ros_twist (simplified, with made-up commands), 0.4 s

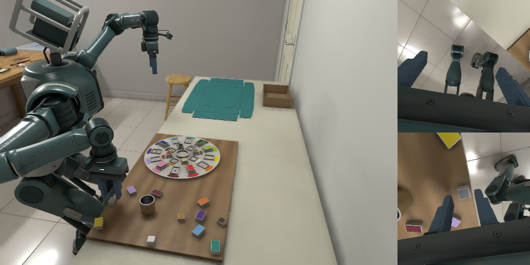R 194 -442 49, 0 1 -100, -91 41 0, 34. L 391 144 251, 0 0 -100, 0 -100 0, 110. Base. Camera 290 -1117 607, 21 85 -48, 97 -24 1

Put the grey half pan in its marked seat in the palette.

right_twist: {linear: {x: 0.000, y: -0.001, z: -0.041}, angular: {x: -0.01, y: 0.02, z: 0.00}}
right_gripper: {position: 0.028}
left_twist: {linear: {x: 0.000, y: 0.000, z: 0.000}, angular: {x: 0.00, y: 0.00, z: 0.00}}
left_gripper: {position: 0.110}
cmd_vel: {linear: {x: 0.000, y: 0.000}, angular: {z: 0.000}}
